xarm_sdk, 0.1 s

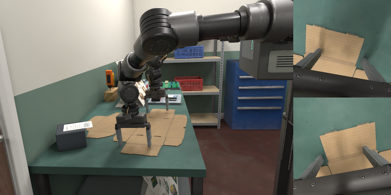R 559 -220 23, -8 0 -100, -100 2 8, 110. L 568 220 17, -7 0 -100, 100 -2 -7, 110. Base. Camera 329 951 396, 24 -94 -24, -97 -23 -4
right.set_servo_cartesian([558.9, -220.1, 23.0, 175.2, -0.1, -91.0])
right.set_gripper_position(850)
left.set_servo_cartesian([567.7, 219.8, 16.7, -175.8, -0.1, 88.9])
left.set_gripper_position(848)
base.move(0.0, 0.0, 0.0)

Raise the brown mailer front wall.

right.set_servo_cartesian([552.4, -219.3, 16.9, 175.5, -0.1, -91.0])
left.set_servo_cartesian([560.2, 219.8, 15.5, -175.6, 0.0, 88.8])
left.set_gripper_position(850)
